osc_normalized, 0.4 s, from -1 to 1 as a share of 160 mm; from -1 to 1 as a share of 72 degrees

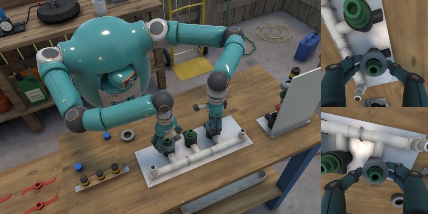R 487 93 919, 1 1 -100, 25 -97 -1, 50, tips 0 -34 145, 12 32 146, -12 34 147. L 481 291 919, 0 -2 -100, -95 33 -1, 50, tips 0 33 145, 12 -33 146, -12 -34 146. Base. Camera 1011 -71 1725, -65 19 -73, 37 93 -9

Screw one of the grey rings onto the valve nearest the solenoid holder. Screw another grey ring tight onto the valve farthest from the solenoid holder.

[-0.001, -0.003, 0.005, -0.004, 0.004, -0.111, 0.45, 0.000, -0.049, 0.029, 0.000, 0.039, 0.018, 0.000, 0.040, 0.018, 0.001, 0.004, 0.005, -0.004, 0.001, -0.111, 0.45, 0.000, 0.049, 0.024, 0.000, -0.037, 0.012, 0.000, -0.037, 0.012, 0.000, 0.000, 0.000]
